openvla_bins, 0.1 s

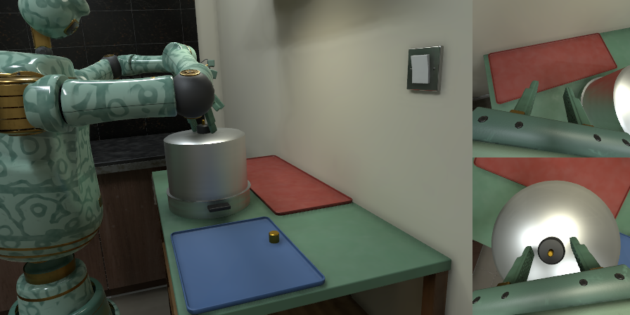R -96 -88 1059, 27 84 47, 78 10 -62, 64. L -64 -187 1317, 67 74 5, -22 26 -94, 44. Base. Camera 399, -6 -97 -24

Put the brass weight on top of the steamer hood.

127 120 126 128 128 128 148 128 128 128 128 128 128 103 128 128 128
